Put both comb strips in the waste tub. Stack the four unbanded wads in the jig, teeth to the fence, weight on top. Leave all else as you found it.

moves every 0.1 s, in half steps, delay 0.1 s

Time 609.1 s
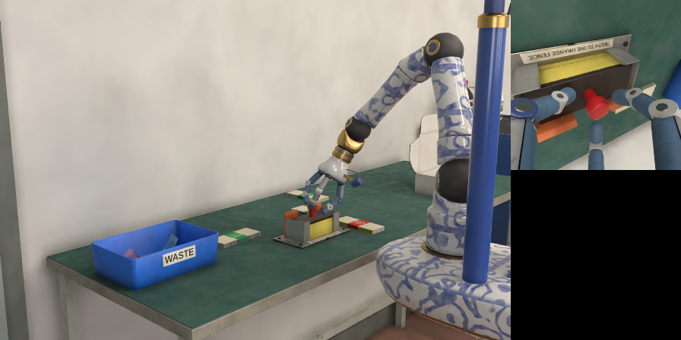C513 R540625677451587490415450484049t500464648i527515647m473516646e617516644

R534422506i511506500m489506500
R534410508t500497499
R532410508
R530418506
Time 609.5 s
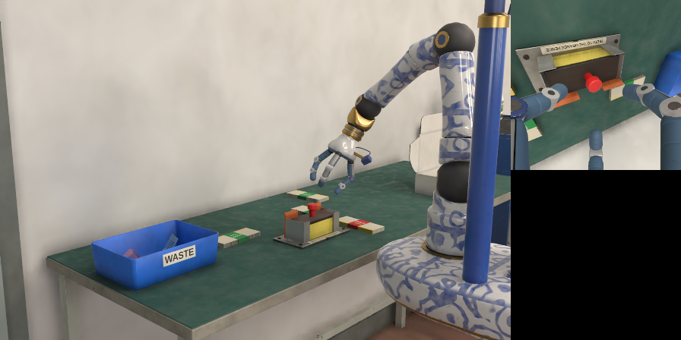C513 R547609679451587491415450484074t500454647i539522647m462522647e618510630

R524438505
R514460503
R506482502
hold
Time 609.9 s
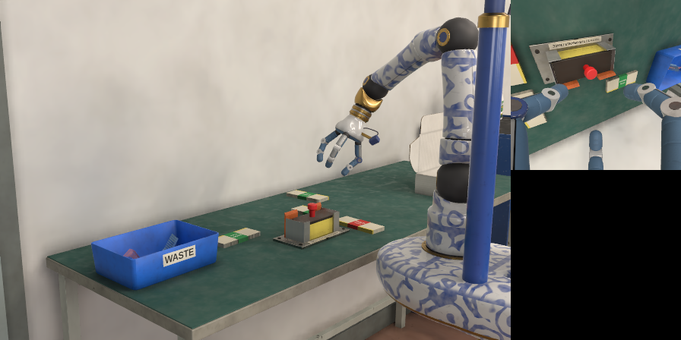C513 R552595680451587491415450484075t500454646i540523647m461523647e617508620

hold
R500498500
hold
hold
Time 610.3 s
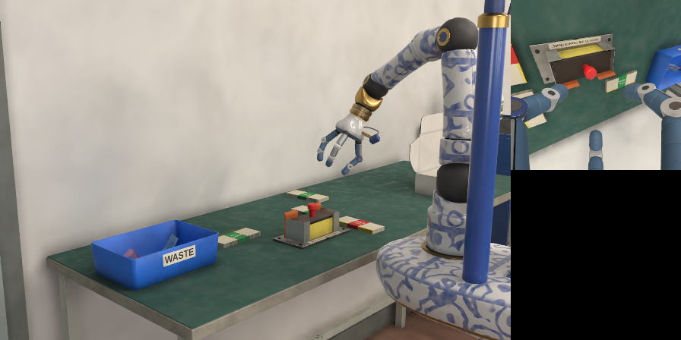C513 R552595680451587490415450484075t500454646i540523647m461523647e617508619

hold
hold
hold
hold
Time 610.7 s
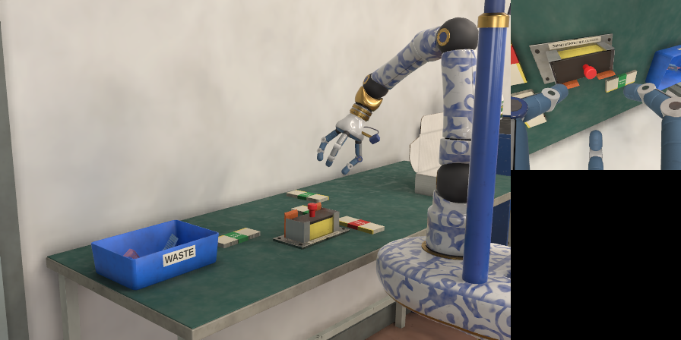C513 R552595680451587490415450484075t500454646i540523647m461523647e617508619

hold
hold
hold
hold
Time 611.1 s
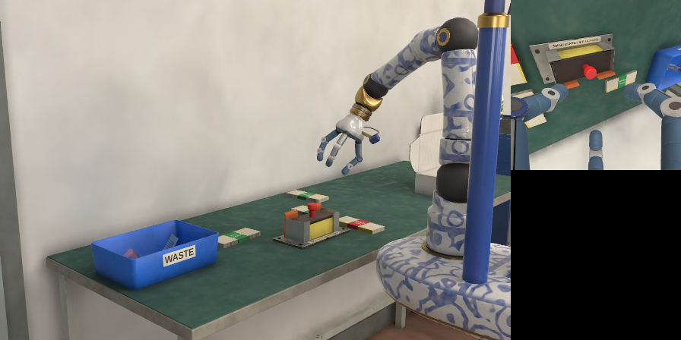C513 R552595680451587490415450484075t500454646i540523647m461523647e617508619

done
